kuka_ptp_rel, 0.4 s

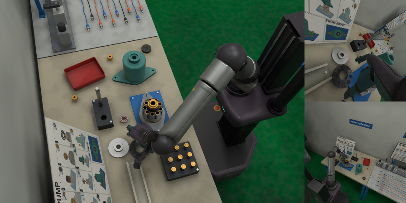R joints -27 38 4 78 -41 76 100, 567 162 921, -13 -8 -99, 54 -84 0, 96, tips 15 -12 123, 24 106 124, 6 107 125, -10 40 66, -21 39 60. Torso joints 594. Base. Camera 686 576 2022, -17 -46 -87, -96 28 4

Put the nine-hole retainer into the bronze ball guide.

PTP_REL {A1 -1.02, A2 4.85, A3 -1.23, A4 -4.22, A5 1.96, A6 3.57, A7 4.73}
